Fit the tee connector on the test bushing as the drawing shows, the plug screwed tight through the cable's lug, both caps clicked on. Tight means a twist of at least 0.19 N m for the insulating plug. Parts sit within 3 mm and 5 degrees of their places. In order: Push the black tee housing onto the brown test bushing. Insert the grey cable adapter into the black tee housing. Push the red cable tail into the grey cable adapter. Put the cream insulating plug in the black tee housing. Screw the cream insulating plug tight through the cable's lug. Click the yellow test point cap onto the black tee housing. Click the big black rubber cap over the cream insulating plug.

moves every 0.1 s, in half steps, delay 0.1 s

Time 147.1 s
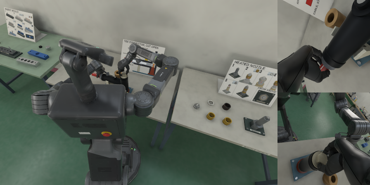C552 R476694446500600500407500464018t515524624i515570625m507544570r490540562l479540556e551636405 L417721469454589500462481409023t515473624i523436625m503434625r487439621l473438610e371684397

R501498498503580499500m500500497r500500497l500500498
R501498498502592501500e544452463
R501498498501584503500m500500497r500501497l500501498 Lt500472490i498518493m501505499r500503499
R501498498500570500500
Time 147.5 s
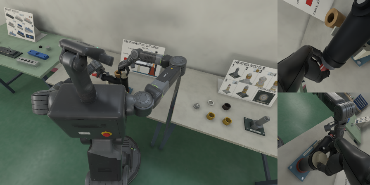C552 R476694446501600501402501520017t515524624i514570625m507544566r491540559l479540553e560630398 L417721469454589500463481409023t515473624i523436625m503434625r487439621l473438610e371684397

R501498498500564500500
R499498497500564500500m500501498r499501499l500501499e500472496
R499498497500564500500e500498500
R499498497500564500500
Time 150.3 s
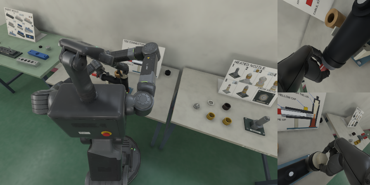C552 R476694446501600501595499532017t508525624i516569625m507545563r490543556l478542551e522621415 L417721469454589500462481409023t515473624i522436625m504434625r487439621l473438610e371684397

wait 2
Rt518531489 Lt501472490i498519493m501506498r501503499
Rt513524493i501479493
Rt505508499i500492499
Rt500499500i500501500
Rt500499500i500501500
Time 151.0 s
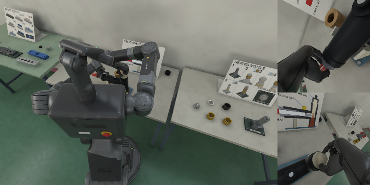C552 R476694446501600501595499530018t509524624i517570625m507545563r490543556l478542551e521620415 L417721469454589500462481409023t515473624i521436625m505434625r487439621l473438610e371684397

Rt500498500i500501500
Rt500498500i500502500
Rt502493500i500505500m500500502r500499501l500499501
Rt504493500i499508500m500499506r500499502l500498504
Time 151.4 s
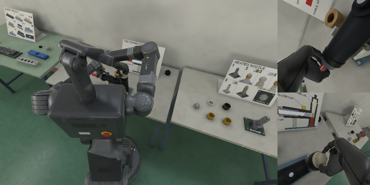C552 R476693446501600501596499529022t508521624i517573626m507545563r490543556l478542551e521620415 L417721469454589500462481409023t515473624i521436625m505434625r487439621l473438610e371684397

Rt505495501i498505500r500498506l500499503
Ri498501500m500500506r500499504l501499505
R501496498t503500500i499498500m500500506r500497504
R501480498t502501500r500499505l501499504
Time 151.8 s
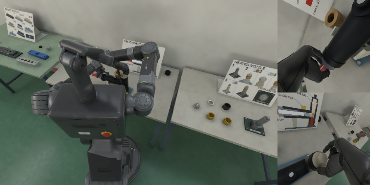C552 R476693446501600500596499529031t513515625i515578626m507544570r490541561l478540556e521620415 L417721469454589500462481409023t515473624i521436625m505434625r487439621l473438610e371684397

R506462501501500503500
R533458515509500508500l500500502e538454483
R564464530519496516500e573452471
R584472542526494520500r500500501
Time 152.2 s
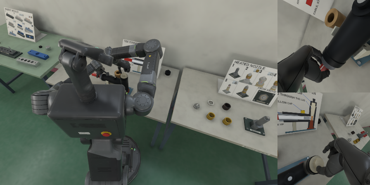C552 R480687449497600505595501530029t515516624i515577626m507544574r490540565l479539559e525615413 L417721469454589500462481409023t515473624i521436625m505434625r487439621l473438610e371684397

R592480544529494522500
R596482546529496522500
R596486546529494522500
R594486545527494521500
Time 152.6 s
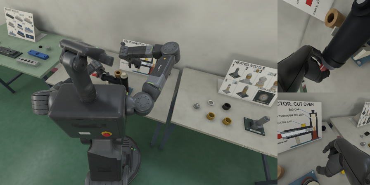C552 R499683460481595524593510535029t515516624i515577626m507544574r490540566l479539560e547612404 L417721469454589500463481409023t515473624i521436625m505434625r487439621l473438610e371684397

R594488541527494518500
R598488538526496515500
R600490535524496514500e571526430
R599490532523496511500e561524431
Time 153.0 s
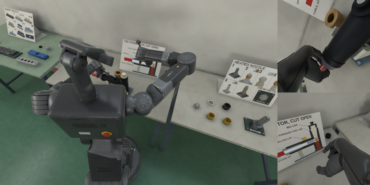C552 R519680469468586540590514541029t515516624i515577626m507544574r490540566l479539560e567618390 L417721469454589500462481409023t515473624i521436625m505434625r487439621l473438610e371684397

R599490530523496509500e552526435
R599492530521496508500e539522444
R599490532518496506500e529516454
R597490533515496502500e521512464
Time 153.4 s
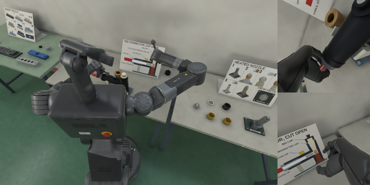C552 R540679477461576551588514546029t515516624i515577626m507544574r490540566l479539560e578623376 L417721469454589500463481409023t515473624i521436625m505434625r487439621l473438610e371684397

R596488535514496499500
R593488538513496498500
R594488541511496497500
R591486542510496494500
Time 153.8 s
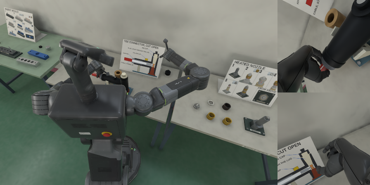C552 R561677485459571557586509551029t515516624i515577626m507544574r490540566l479539560e581626371 L417721469454589500463481409023t515473624i521436625m505434625r487439621l473438610e371684397

R589486542510498494500e490496517
R583488541507498495500
R573486538506498494500
R557490529504498493500
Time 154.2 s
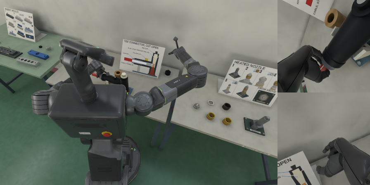C552 R580675494460569560585503553029t515516624i515577626m507544574r490540566l479539560e579626374 L417721469454589500462481409023t515473624i521436625m505434625r487439621l473438610e371684397

R541490521503498495500
R520494509
R505494503
hold
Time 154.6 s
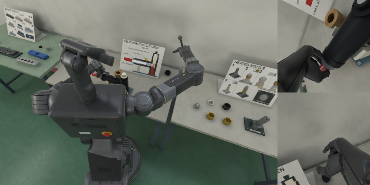C552 R588674499461570560584500554029t515516624i515577626m507544574r490540566l479539560e577627378 L417721469454589500462481409023t515473624i521436625m505434625r487439621l473438610e371684397

hold
hold
Lt502472490m500506498
R495496497
R493496496
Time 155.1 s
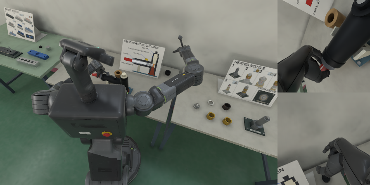C552 R588674499461570560584500554029t515516624i515577626m507544574r490540566l479539560e577627379 L417721469454589500462481409023t515473624i521436625m505434625r487439621l473438610e371684397

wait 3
L499498497t501485496i500510497m500503499r500501500
Lt500499500i500501500m500501500r500501500
Lt500501500i500499500m500499500r500499500l500499500
Lt500501500i500498500m500498500r500498500l500498500
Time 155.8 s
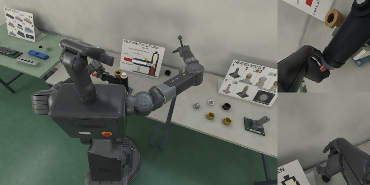C552 R588674499461570560584500554029t515516624i515577626m507544574r490540566l479539560e577627378 L417721469454589500462481409026t515475625i521435626m504434625r487439621l473438610e371684397

Lt500501500i500498500m500497500r500497500l500497500
Lt500502500i500498500m500497500r500496500l500496500
Lt500508500i500492500m500492500r500490500l501490500
Li500491500r500490500l501489500
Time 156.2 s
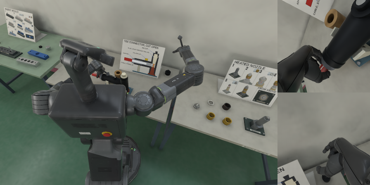C552 R588674498461570560584500554029t515516624i515577626m507544574r490540566l479539560e577627378 L418721469455589500462481409031t515477625i521432626m504430625r487435621l473434610e371684397

Lt500505500r500490500l500489500
hold
hold
hold
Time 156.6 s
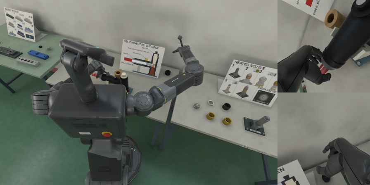C552 R588674499461570560584500554029t515516624i515577626m507544574r490540566l479539560e577627379 L418721469455589500462481409044t515483625i521423626m504424625r487424621l473422610e371684397

L501492498
L508480498
L514466499
L519456499
L520456498
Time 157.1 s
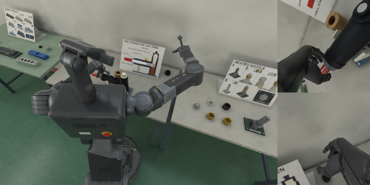C552 R588674499461570560584500554029t515516624i515577626m507544574r490540566l479539560e577627379 L419718469455589500462481409044t515483625i521423626m504424625r487424621l473422610e372683398

L515464497
L508476498
hold
L499496497
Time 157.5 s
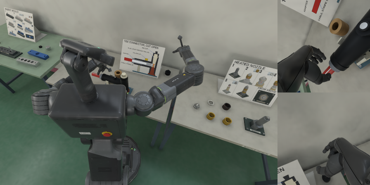C552 R588674499461570560584500554029t515516624i515577626m507544574r490540566l479539560e577627379 L423710469454589500462481409044t515483625i521423626m504424625r487424621l473422610e375681401

hold
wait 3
L498498499t500502500i499497500m500502499
Lt500509501i498489501m500516490r500510496l500503499
Lt500520500i496479500m501526475r501526483l503522493
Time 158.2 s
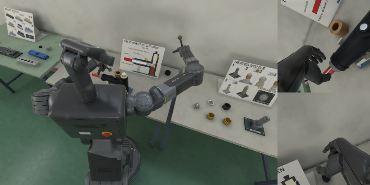C552 R588674499461570560584500554029t515516624i515577626m507544574r490540566l479539560e577627379 L423710469454589500462481409045t515484625i521422626m504426625r487424621l473422610e375681401

Lt500522500i495479499m502528459r502533463l506538474
Lt500520498i498483497m499515464r503525453l505534458
Lt500512498m500507478r502510464l503517462
Li498495498m501501490l500501478
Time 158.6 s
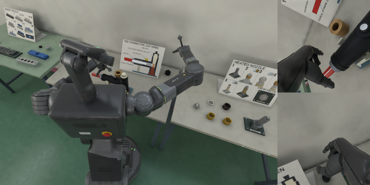C552 R588674499461570560584500554029t515516624i515577626m507544574r490540566l479539560e577627379 L423710469455589500462481409068t515509624i517397625m505455582r490460577l479462576e375681401

Lm501501495l501500493
Lr500500498l501500498
Ll500500498
Lm500500499l500500498
Ll500500498
Lt500497501i500503501l500500498
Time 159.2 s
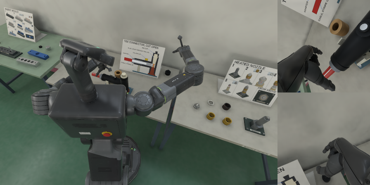C552 R588674499461570560584500554029t515516624i515577626m507544574r490540566l479539560e577627379 L423710469455589500462481409072t515512623i515394624m506456575r490460566l479461561e375681401

L506492490503504499500t500489502i500512502
L517484480508508498500t500484502i500517502
L531472463515514495500i500515501
L544462445518520492500t500491499i500511500
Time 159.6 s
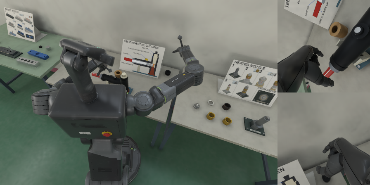C552 R588674499461570560584500554029t515516624i515577626m507544574r490540566l479539560e577627379 L426708467456589505458485410052t515500625i515408626m506456574r490460566l478461560e375681400

L554458432520524493500t500492499i500511500
L559460423522526494500t500491500i500510500
L562462418522528494500t500489500i500504500
L559468414521528496500t500496500i500504500
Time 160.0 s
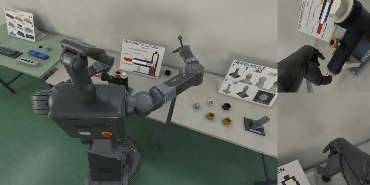C552 R588674498461570560584500554029t515516624i515577626m507544574r490540566l479539560e577627378 L438700453463589527442501418035t515489625i515421626m506456574r490460566l478461560e372685397

L558472411518528497500t500498500i500502500e512510495
L557476410517526498500t500502500i500501500
L553480408516526500500t500495499i500506499m500500499r500500499
L554486404513526501500t500498500i500501500m501500500r499500500
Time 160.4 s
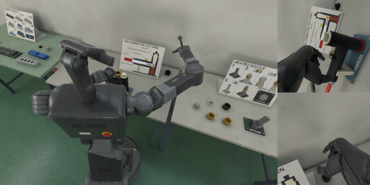C552 R588674498461570560584500554029t515516624i515577626m507544574r490540566l479539560e577627379 L451694435472584546427513432031t515486625i515423626m506456574r490460566l478461560e374688395

L554492407512528503500t500496500i500504500m501500500
L558502411511530504500t500500501i500497500m500500501
L562514421510532506500i500498500e543510502
L569524429510534506500r501500500e541508501
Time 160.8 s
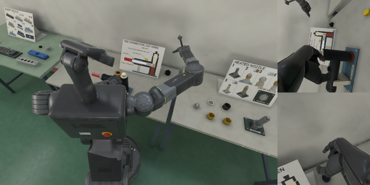C552 R588674498461570560584500554029t515516624i515577626m507544574r490540566l479539560e577627379 L464693416482579559414516451027t515482625i515425625m507457574r489460566l478461559e382691394

L571532442510534506500t500500499e536506498
L572540452510534506500e530506496
L571546461510536506500e526504499
L570550467509536505500e524502502
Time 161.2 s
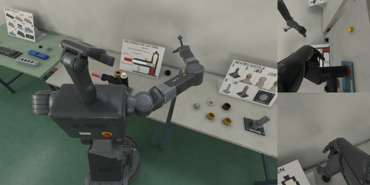C552 R588674499461570560584500554029t515516624i515577626m507544574r490540566l479539560e577627379 L480701405493573568404515475027t515483624i515424626m506457575r490460566l478461559e390693393

L572552472509536505500e525498505
L571554477509536505500e526494506
L573556482509538505500
L573560487508538507500
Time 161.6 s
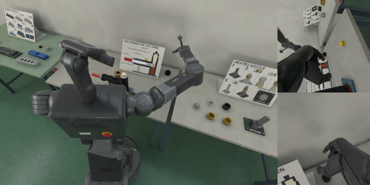C552 R588674499461570560584500554029t515516624i515577626m507544574r490540566l479539560e577627379 L496712399509568573401511502028t515483624i515424626m506457575r491460566l478461559e395693394

L573562489506536506500
L572562491506536506500
L568558495506534506500e537504492
L558552499506530506500e532518477
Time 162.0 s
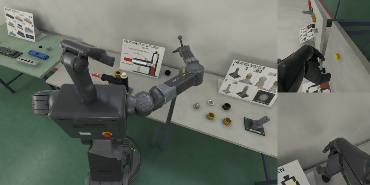C552 R588674499461570560584500554029t515516624i515577626m507544574r490540566l479539560e577627379 L513726397524565572404504528028t515483624i515424626m506457575r491460566l478461559e403691395

L549546499505524503500e529522473
L542538499503522502500e528514479
L530526501502516501500e521506487
hold
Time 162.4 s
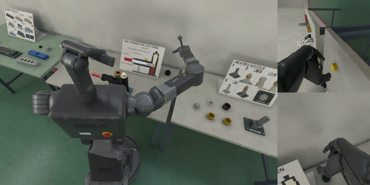C552 R588674498461570560584500554029t515516624i515577626m507544574r490540566l479539560e577627379 L524735397535563570410500545028t515483624i515424626m506457575r491460566l478461559e409694391

L500500500
hold
hold
L501504503e506504494
L506512513e507512483
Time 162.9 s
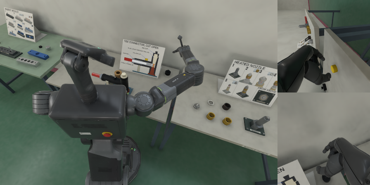C552 R588674499461570560584500554029t515516624i515577626m507544574r490540566l479539560e577627379 L525736397536563569411500546028t515483624i515424626m506457575r491460566l478461559e410695390

L510520522e513516478
L513526529e516514477
L513526529500500500500e519512479
L511524525e519510479
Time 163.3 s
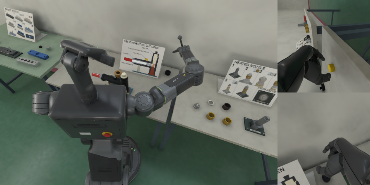C552 R588674499461570560584500554029t515516624i515577626m507544574r490540566l479539560e577627379 L527740402536563569411500546028t515483624i515424626m506457575r491460566l478461559e412697386

L507520520e516506484
L507514516e516500493
L506506510
hold
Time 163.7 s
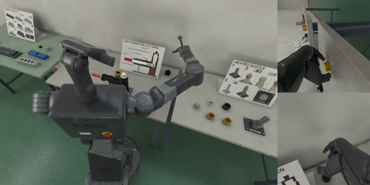C552 R588674499461570560584500554029t515516624i515577626m507544574r490540566l479539560e577627379 L530745406536563569411500546028t515483624i515424626m506457575r491460566l478461559e415699383

L498498499
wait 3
Lt500497501i500504500
Lt500495501i500505500
Lt500495500i500505500
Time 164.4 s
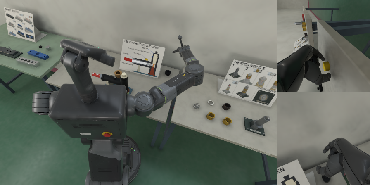C552 R588674499461570560584500554029t515516624i515577626m507544574r490540566l479539560e577627379 L530745407536563569411500546027t515482624i515424626m506457575r491460566l478461559e416698383

Lt500495500i500505500
Lt500495500i500505500
Lt500496500i500505500
Lt500495500i500505500
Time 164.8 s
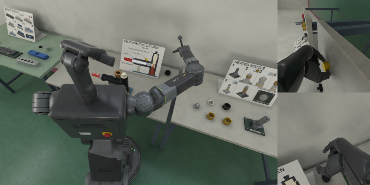C552 R588674499461570560584500554029t515516624i515577626m507544574r490540566l479539560e577627379 L530746407536563569411500546017t515476625i516431626m506457575r491460566l478461559e416698383

Lt500494498i500507498m500500499
Lt501482495i502518495m500500497r500500498l501499498
Lt502472490i504527489r500500497
L498494499t503469489i505529488m500500497l501500497
